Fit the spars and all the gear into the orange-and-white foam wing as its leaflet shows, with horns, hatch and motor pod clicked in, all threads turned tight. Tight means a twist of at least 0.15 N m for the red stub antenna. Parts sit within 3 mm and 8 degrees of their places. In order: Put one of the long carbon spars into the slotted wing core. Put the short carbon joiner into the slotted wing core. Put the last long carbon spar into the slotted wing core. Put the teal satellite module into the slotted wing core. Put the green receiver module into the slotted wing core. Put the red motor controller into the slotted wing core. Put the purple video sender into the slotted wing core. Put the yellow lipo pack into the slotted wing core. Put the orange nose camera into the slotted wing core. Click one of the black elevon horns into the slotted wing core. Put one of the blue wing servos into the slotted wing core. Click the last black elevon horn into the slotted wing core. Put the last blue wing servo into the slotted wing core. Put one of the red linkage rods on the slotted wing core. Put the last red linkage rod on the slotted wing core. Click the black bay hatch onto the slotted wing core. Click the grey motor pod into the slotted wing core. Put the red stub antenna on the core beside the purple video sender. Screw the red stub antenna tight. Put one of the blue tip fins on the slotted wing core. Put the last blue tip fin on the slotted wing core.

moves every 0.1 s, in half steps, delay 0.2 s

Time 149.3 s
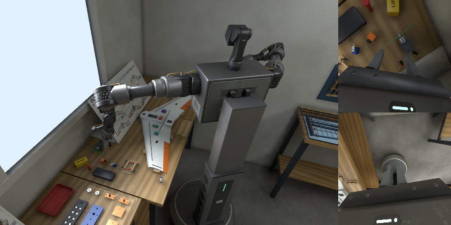C538 R636739602500600500599500487012e690641606 L406759486474596487456500590056e435646456

L414514432496484506500
L421520440496486506500
L439526455496488506500
L459530467498490504500
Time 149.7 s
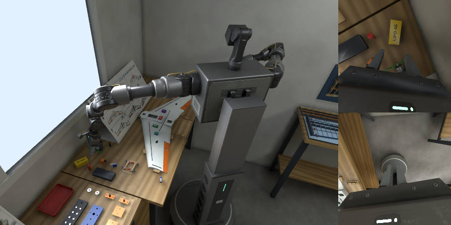C538 R636739602500600500599500487012e689641606 L388761472473594482445500584056e434647457

L480522484
L494510494500498502500
hold
hold
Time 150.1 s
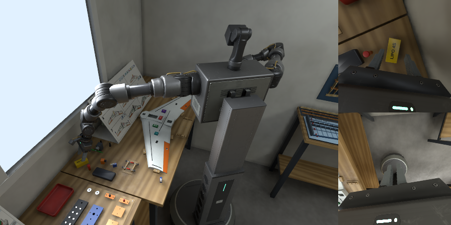C538 R636739602500600500599500487012e689641606 L378766465472594478440500580056e432650466

hold
hold
hold
L500500502
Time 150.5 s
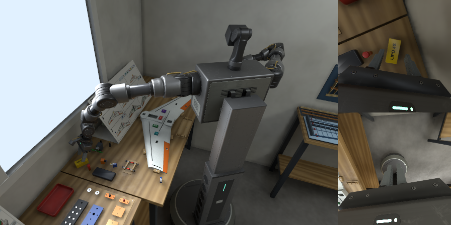C538 R636739602500600500599500487012e689641606 L378766465471593478439500580056e432650466

hold
hold
hold
L500512494500498500500
L498526490500496500500
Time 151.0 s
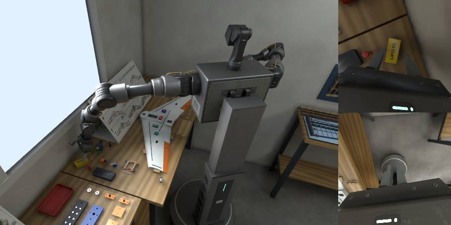C538 R636739602500600500599500487012e689641606 L378766465471593478439500580056e432650466

L498530488
L496526492
L498514496
L500506498
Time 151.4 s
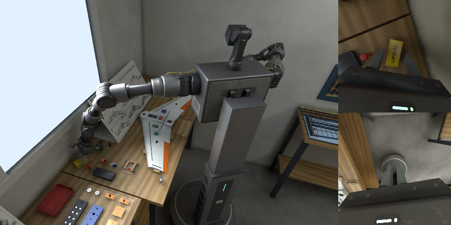C538 R636739602500600500599500487012e689641606 L378771464472593478438500578056e431653471

hold
L500500500500500500460
L500500500500498500460
L500500500500500500460
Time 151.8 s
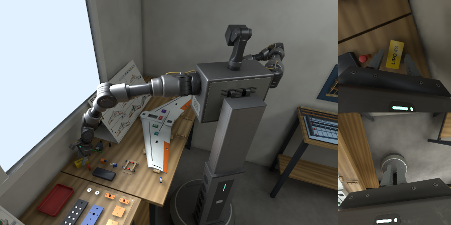C538 R636739602500600500599500487012e689641606 L378772463472593478438500578056e431654473

L500500500500500500460
hold
hold
hold
hold
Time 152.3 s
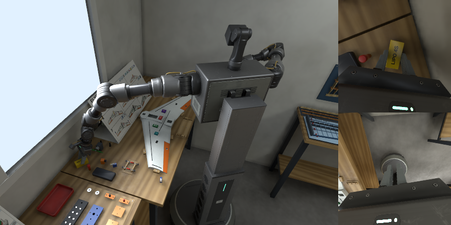C538 R636739602500600500599500487012e689641606 L378772463472593478438500578035e431654473

L512470508500502500500
L526440519500506500500e510454430
L547424529500512500500
L567428538500518500500
L585444546500520500500
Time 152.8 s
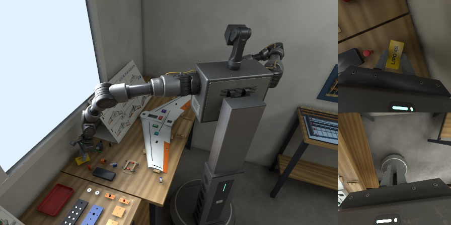C538 R636739602500600500599500487012e689641606 L381765466471593478440500580035e432650466

Re500500498 L593464550500520500500e515470462
L597484556500520498500e506478488
L599496558498522498500e500494502
L597500566500522498500
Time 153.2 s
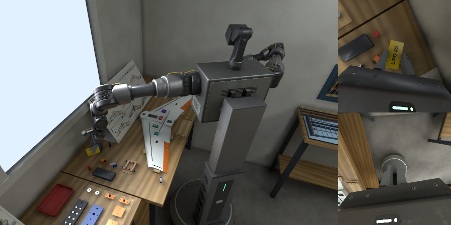C538 R636739602500600500599500487012e689641606 L397755474468593483451499587035e436642452

L592500570500520500500
L586498580500520500500
L582500584500520500500
L578502590500522498500
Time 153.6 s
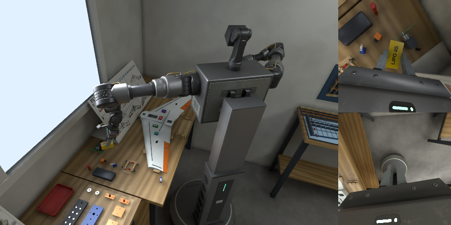C538 R636739602500600500599500487012e690641606 L416755487466593487464500593035e435642454

L574502592500520498500
L570500596500520500500
L568500596500520500500e487542614
L566500596500520500500e493536624
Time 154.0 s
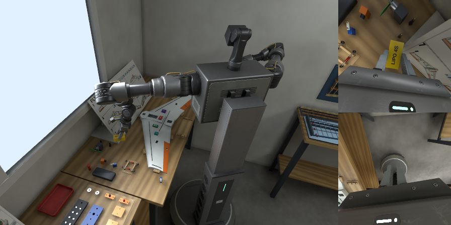C538 R636739602500600500599500487012e689641606 L432755505465593492478500598035e431648468

L564498599500520500500
L566500598500522500500
L568500598500522500500e521516647
L566500598500520500500e530494657
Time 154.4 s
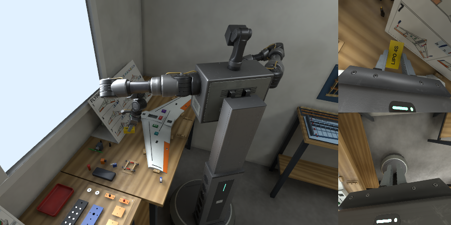C538 R636739602500600500599500487012e689641606 L445755524464593497492500600035e430656491

L564498599500520500500e542484655
L566498598498520500500e549490639
L566498596500520500500e555496621
L566500596500522500500e563488617
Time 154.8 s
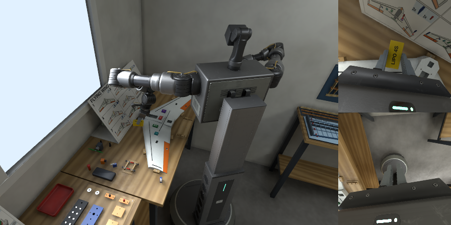C538 R636739602500600500599500487012e689641606 L458756543464593503506500600035e435657521

L566504596500522500500e566488608
L562508591500520500500e562496589
L558514583500518500500e554508569
L545522565502516500500e541516547
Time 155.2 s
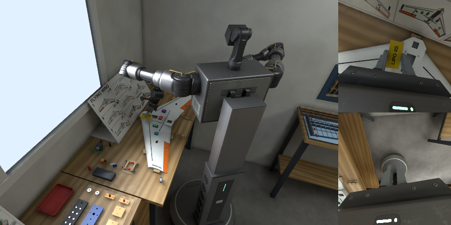C538 R636739602500600500599500487012e689641606 L471756562465593507521501598035e448655544

L531524545502512500500
L515518522
L506506508
hold
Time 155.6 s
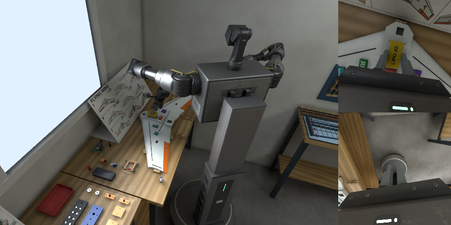C538 R636739602500600500599500487012e689641606 L480760574465593511530500595035e457658555

hold
hold
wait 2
L500498496
hold
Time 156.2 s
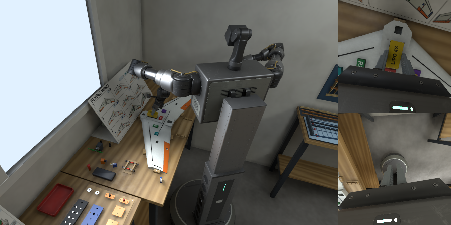C538 R636739602500600500599500487012e689641606 L480761575465593511530500595035e458659556

hold
hold
L500504500
L500510502
L500510500
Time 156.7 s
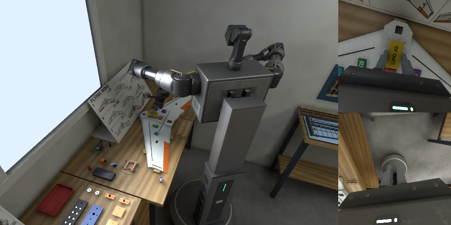C538 R636739602500600500599500487012e689641606 L480761574465593511530500595035e458659555

L500508500
L500506500
L500506500
L500508500
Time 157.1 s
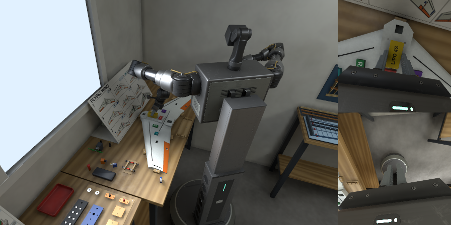C538 R636739602500600500599500487012e689641606 L480763574465593511530500595035e458660555

L500510500
L500514500
L500514500
L500512500
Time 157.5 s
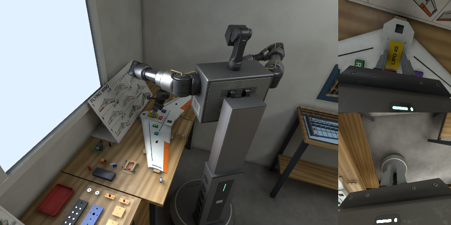C538 R636739602500600500599500487012e689641606 L480764574465593511530500595035e458661555

L500510500
L500508498
hold
hold
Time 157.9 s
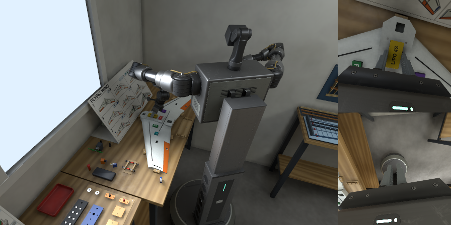C538 R636739602500600500599500487012e689641606 L480767575465593511530500595035e459663555

hold
L500500500498500500510
hold
L500500500500500500500
hold
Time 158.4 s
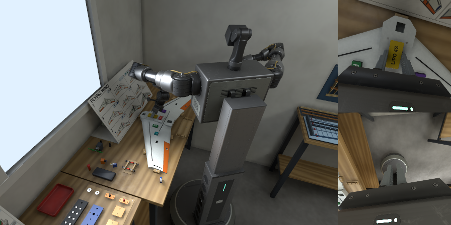C538 R636739602500600500599500487012e689641606 L480768574465593511530500595035e459664555

hold
hold
L502472494500506498500
L500448482498512496508
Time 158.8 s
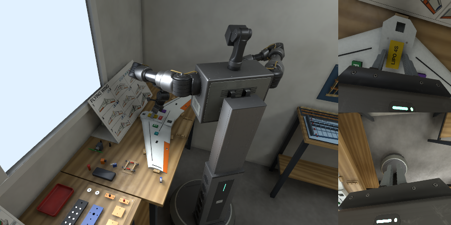C538 R636739602500600500599500487012e689641606 L480768574466593511530500595045e459664555

L481450456498520494500
L456472425496526494500
L440490407496530492500
L438496405496532492500e410500340
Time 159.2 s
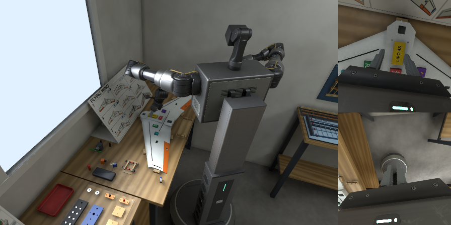C538 R636739602500600500599500487012e689641606 L478760569469594513540500592053e453658551

L438500405496532492500e422498324
L438500405496532492500
L440498405494532492500
L442498405494532494500
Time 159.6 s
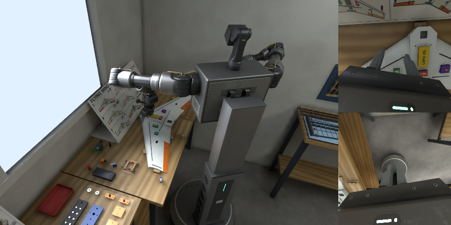C538 R636739602500600500599500487012e689641606 L465759550478596516559500581053e436657522

L440498407494532494500
L438500405494532494500
L438500405494534494500
L438500401492534494500
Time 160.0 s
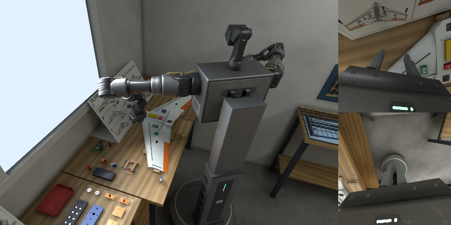C538 R636739602500600500599500487012e690641606 L453759531485598516574500567053e429653488

L438500403492532494500
L440500405492532496500e530480407
L438500403492532496500e530482417
L440500403492532496500e530486431
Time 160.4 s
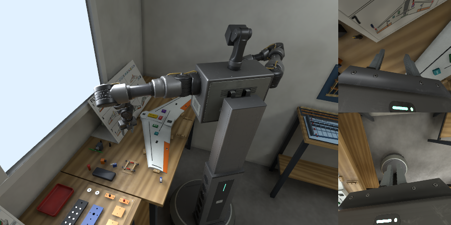C538 R636739602500600500599500487012e689641606 L442759515492599514586500551053e433648462

L438500403492532498500
L438502403490532498500
L438504405490532498500
L438506403490532498500
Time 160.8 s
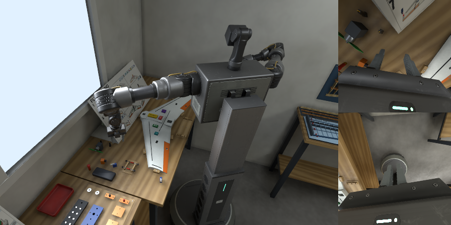C538 R636739602500600500599500487012e689641606 L428759493498600509596500528053e438644447

L440512409492530500500e504492490
L446518415492528500500e500502498
L457528435494524500500e492510514
L471532455494520502500e485510530
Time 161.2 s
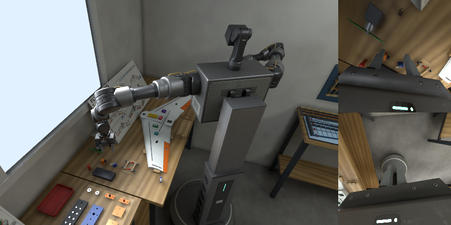C538 R636739602500600500599500487012e690641606 L417761477500600504600500510053e440641444

L485522478e487504526
Le496502512
hold
L502498500500500500500
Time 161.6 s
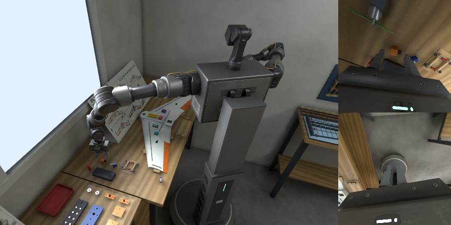C538 R636739602500600500599500487012e690641606 L410766467500600500600500496053e438643448

hold
hold
L502516500
L506528498e487504532
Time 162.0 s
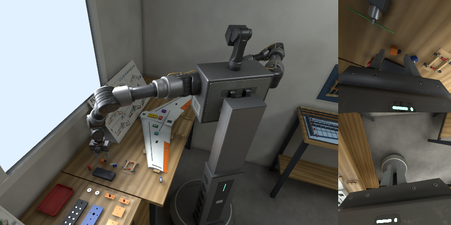C538 R636739602500600500599500487012e689641606 L410766467500600500600500496053e438643448

L506534496e481508542
L504532496e483510540
L500528500e485514534
L500520500e489512526
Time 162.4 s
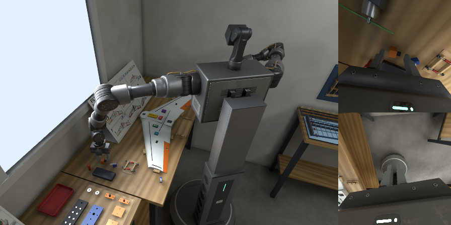C538 R636739602500600500599500487012e689641606 L411771466500600500600500496053e436644453

L500512500
hold
hold
L500498498500500500460
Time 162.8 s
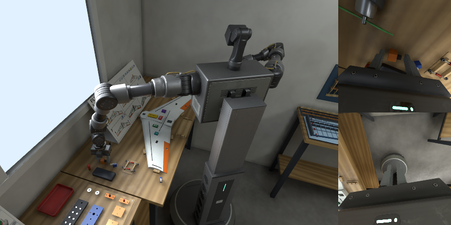C538 R636739602500600500599500487012e689641606 L411775466500600500600500496053e434646459

L500498500500500500460
L500500500500500500460
L500500500500500500460
L500500500500500500467
hold
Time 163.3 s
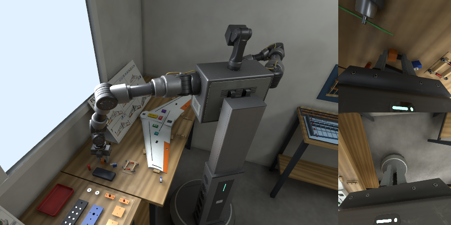C538 R636739602500600500599500487012e689641606 L411775466500600500600500496033e434646459

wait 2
L502474502500490500500
Re500500498 L504446508500480500500e515462462
L511432524500464500500
L521438544500452500500
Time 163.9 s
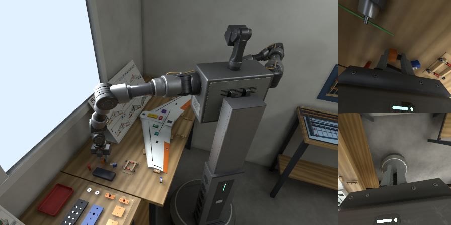C538 R636739602500600500599500487012e689641606 L411772467500600500600500500033e434645457

L532452573500440500500
L538464591500434498500
L542478605500430498500
L544488607500428500500
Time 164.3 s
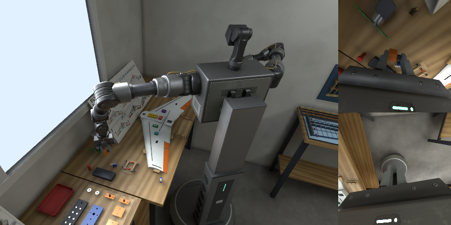C538 R636739602500600500599500487012e689641606 L416760477500600500594500534033e437638450

L545494611500426500500
L546498609500426500500
L548500609500426500500
L547500611500426500500
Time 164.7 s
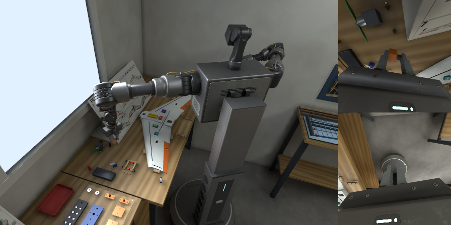C538 R636739602500600500599500487012e689641606 L424758495500600500571500570033e435642456

L545500611500426498500
L545500611500426498500
L548502607500426500500
L548500609500426500500
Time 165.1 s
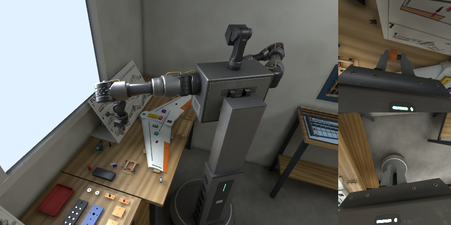C538 R636739602500600500599500487012e689641606 L433758517500600500528500596033e431648470

L546500609500426500500e498526604
L546500609500426500500
L544500609500426500500
L546500607500428500500
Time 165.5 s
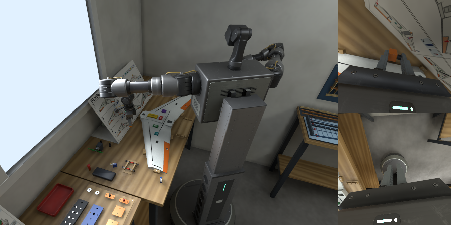C538 R636739602500600500599500487012e689641606 L443758538500600500478500598033e429655489

L546502609500426500500
L546504605500428500500
L542508597500432500500
L538514587500440502500
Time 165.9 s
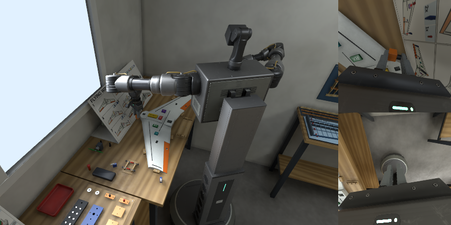C538 R636739602500600500599500487012e689641606 L453758562500600500429500570033e433660510

L528522569500450502500e532520571
L521526548502460500500
L509518524502476500500
L504508508
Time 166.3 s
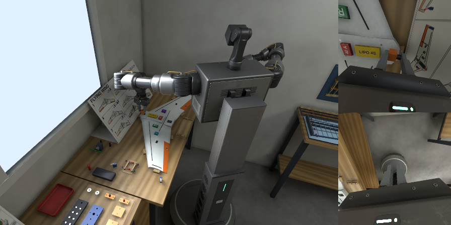C538 R636739602500600500599500487012e689641606 L460762578500600499407500538033e440665528

hold
hold
hold
L502504500
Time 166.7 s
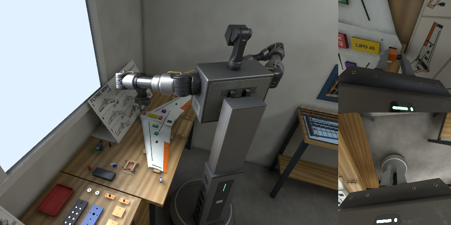C538 R636739602500600500599500487012e689641606 L461764580500600500405500531033e442667531

L502508498
L500508498
L498508498
L500506500
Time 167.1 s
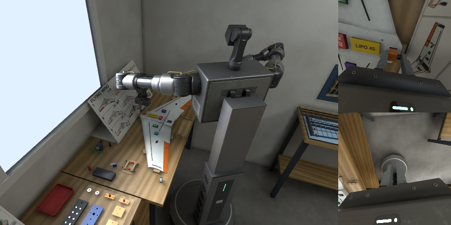C538 R636739602500600500599500487012e690641606 L461765580500600500405500531033e442667531

L500508500
L500508500
L500510500
L500510500
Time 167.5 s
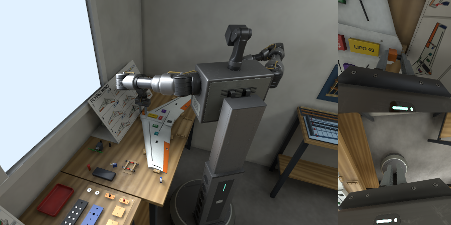C538 R636739602500600500599500487012e690641606 L461766580500600500405500531033e442668531

L500510500
hold
hold
hold
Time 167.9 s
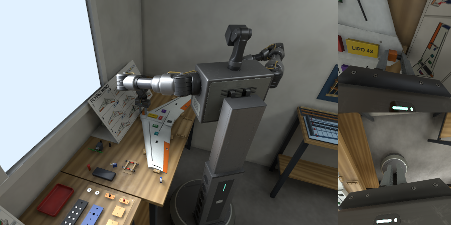C538 R636739602500600500599500487012e690641606 L461768580500600500405500531033e442669531

L500500500500498500510
hold
L500500500500500500500
hold
hold
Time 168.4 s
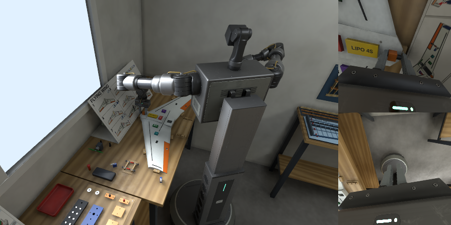C538 R636739602500600500599500487012e690641606 L461768580500600500405500530042e443669531

hold
L498470494
L496444482502498500484
L485442452504496498500
L476462417504494498500
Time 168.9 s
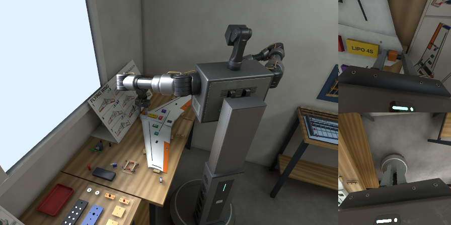C538 R636739602500600500599500487012e690642606 L461767580500600500405500531043e442668530

L468480395506492498500
L466490391508492496500
L466496391506494496500
L468498393506494498500
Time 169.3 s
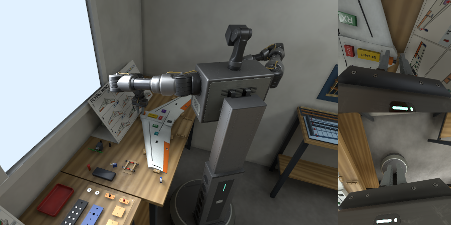C538 R636739602500600500599500487012e690642606 L457758566500600503404499527027e434663514

L468498393506494498500
L468498393506492498500
L466498393506492498500
L464500393508492498500
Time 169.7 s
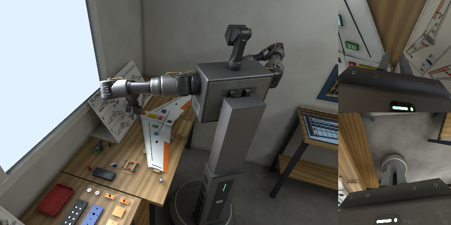C538 R636739602500600500599500487012e690641606 L450757545502600508403500523027e430657490

L458500395508494498500
L452500399508494498500
L442498405508492498500e522456420
L432498410508492500500e522464432
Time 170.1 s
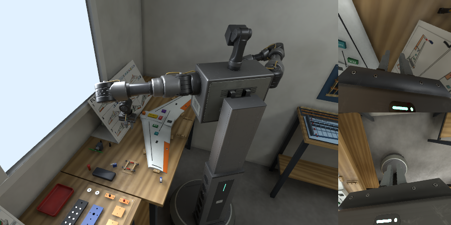C538 R636739602500600500599500487012e690641606 L442757524502599513402500518027e431648469

L418498426508492500500e519474448
L407500442506494500500
L397502464506494498500
L390502482506494498500
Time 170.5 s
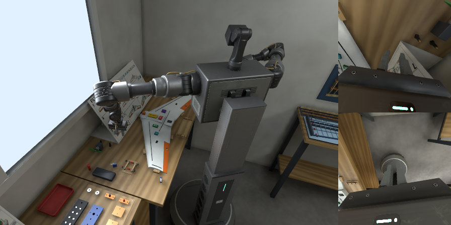C538 R636739602500600500599500487012e690641606 L429757507502598518401500512027e435640456

L394506496508492500500
L402514502506492500500
L424524506504494502500
L450530509504496502500
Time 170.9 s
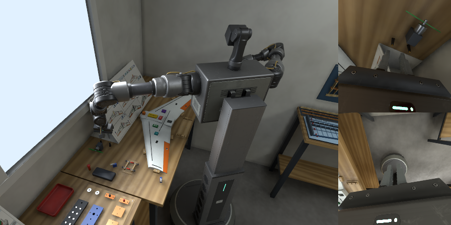C538 R636739602500600500599500487012e690641606 L408758502502597523400501508027e434641457

L476522505
hold
hold
L502498500500500500500
